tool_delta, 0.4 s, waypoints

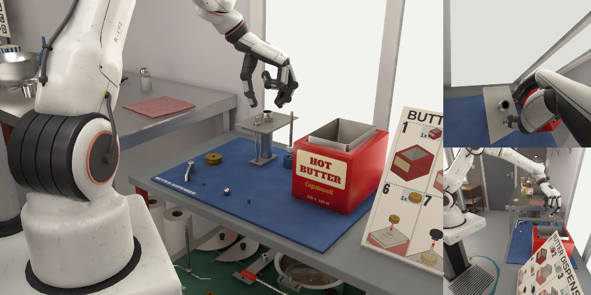R 114 354 1162, 0 100 -2, 100 0 9, 48, tips 21 32 176, 34 101 178, 9 101 178, -14 57 94, -30 55 85. Base. Camera 552, -1 39 92, 100 3 0

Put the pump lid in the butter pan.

R516505537501501500501t500500500m500500500r500500500l500500500 B500500500
